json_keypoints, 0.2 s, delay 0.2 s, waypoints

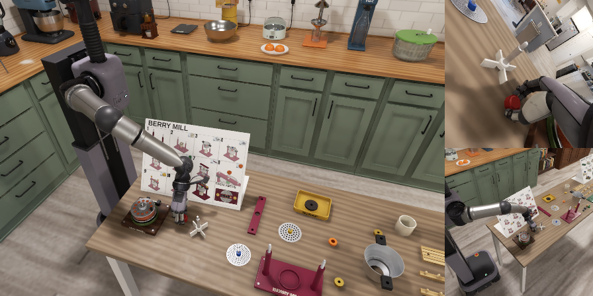R 580 -267 14, 0 1 -100, 24 -97 -1, 27, tips 13 19 105, 20 60 105, 5 58 105, -8 34 56. Base. Camera 1029 -808 921, -35 68 -64, 89 45 -1
{"arm": {"points": [580.8, -267.7, 133.5, 574.7, -243.8, 13.7, 586.0, -289.8, 13.3], "thumb": [12.8, 18.9, 104.5], "index": [20.1, 59.9, 105.0], "middle": [5.2, 57.9, 105.2], "ring": [-8.3, 33.6, 55.8]}, "base": [0.0, 0.0, 0.000]}

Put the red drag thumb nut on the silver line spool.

{"arm": {"points": [580.5, -266.5, 143.4, 577.0, -253.3, 23.3, 583.9, -281.3, 23.4], "thumb": [14.0, 35.4, 100.0], "index": [19.1, 52.5, 103.0], "middle": [5.3, 51.1, 102.1], "ring": [-8.3, 33.6, 52.5]}, "base": [0.0, -0.2, 0.000]}
